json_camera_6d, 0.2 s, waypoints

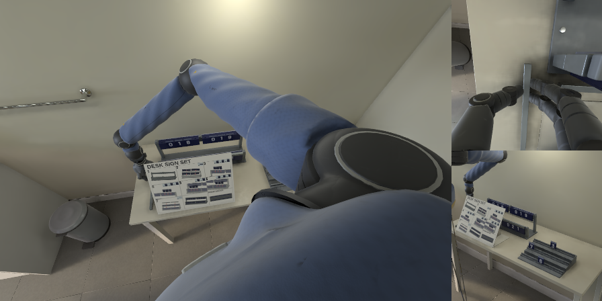R -438 170 1047, 1 62 79, 98 -14 10, 7, tips 0 -16 176, 15 13 178, -15 14 178. Base. Head -41 52. Camera 954, 0 -61 -79
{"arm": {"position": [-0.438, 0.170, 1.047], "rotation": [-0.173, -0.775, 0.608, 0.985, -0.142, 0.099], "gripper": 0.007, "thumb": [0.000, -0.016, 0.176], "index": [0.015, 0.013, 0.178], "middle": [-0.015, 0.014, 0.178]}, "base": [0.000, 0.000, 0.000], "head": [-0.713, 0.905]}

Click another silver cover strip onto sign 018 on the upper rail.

{"arm": {"position": [-0.437, 0.169, 1.047], "rotation": [-0.172, -0.775, 0.609, 0.985, -0.144, 0.095], "gripper": 0.000, "thumb": [0.000, 0.017, 0.157], "index": [0.015, -0.013, 0.165], "middle": [-0.015, -0.011, 0.165]}, "base": [0.000, 0.000, 0.000], "head": [-0.710, 0.905]}
